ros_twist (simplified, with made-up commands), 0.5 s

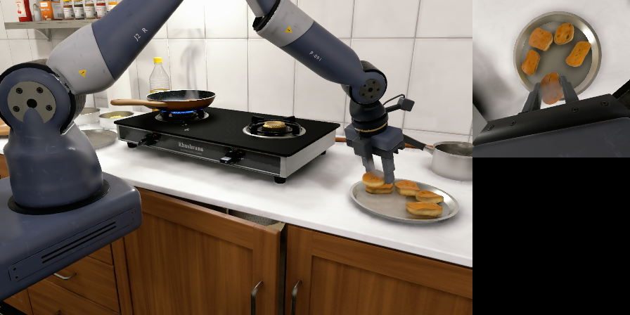R 554 -416 940, 36 -14 -92, -37 -93 0, 38. Base. Camera -238 -602 1242, 76 56 -33, 58 -81 -1

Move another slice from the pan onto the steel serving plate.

twist: {linear: {x: -0.018, y: -0.077, z: -0.025}, angular: {x: 0.00, y: 0.00, z: -0.12}}
gripper: {position: 0.038}
cmd_vel: {linear: {x: 0.000, y: 0.000}, angular: {z: 0.000}}
